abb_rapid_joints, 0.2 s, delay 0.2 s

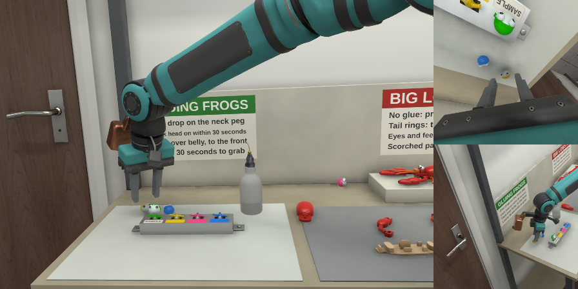R joints -37 7 104 -6 54 22, 641 411 850, 26 9 -96, -31 95 0, 39. Camera -199 451 1122, 95 -24 -20, -25 -97 -5
MoveAbsJ [-36.9,7.4,103.8,-6.3,53.7,21.7], vmax, fine, tool0;
g_MoveTo 39.0;

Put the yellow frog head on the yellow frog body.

MoveAbsJ [-36.2,8.8,105.1,-5.2,50.7,17.0], vmax, fine, tool0;
